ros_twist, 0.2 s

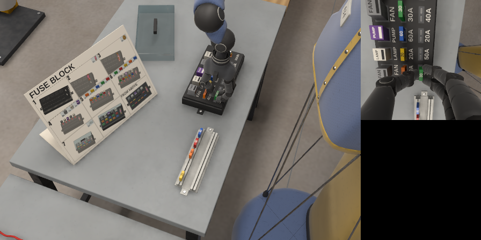R 424 -226 78, 0 0 -100, -95 30 0, 4, tips 0 -14 176, 15 12 178, -15 13 178. Base. Camera 462 737 1251, 6 -58 -81, -99 -10 0

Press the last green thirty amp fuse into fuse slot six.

twist: {linear: {x: -0.001, y: 0.000, z: -0.006}, angular: {x: 0.00, y: 0.00, z: 0.00}}
gripper: {position: 0.000}
thumb: {thumb_x: 0.000, thumb_y: 0.000, thumb_z: 0.000}
index: {index_x: 0.000, index_y: 0.000, index_z: 0.000}
middle: {middle_x: 0.000, middle_y: 0.000, middle_z: 0.000}
cmd_vel: {linear: {x: 0.000, y: 0.000}, angular: {z: 0.00}}
